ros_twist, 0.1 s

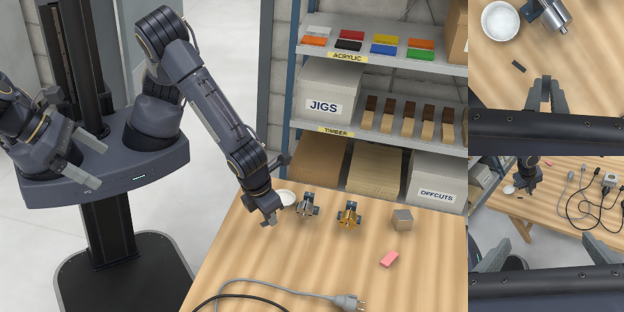R 413 -73 307, 28 68 -67, 94 -35 4, 110. L 476 297 58, -2 32 -95, 100 5 -1, 13. Camera 1224 -185 904, -71 37 -60, 45 89 0

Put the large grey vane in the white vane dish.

right_twist: {linear: {x: 0.000, y: 0.000, z: 0.000}, angular: {x: 0.00, y: 0.00, z: 0.00}}
right_gripper: {position: 0.110}
left_twist: {linear: {x: -0.155, y: 0.151, z: 0.060}, angular: {x: -0.02, y: -0.01, z: -0.27}}
left_gripper: {position: 0.008}
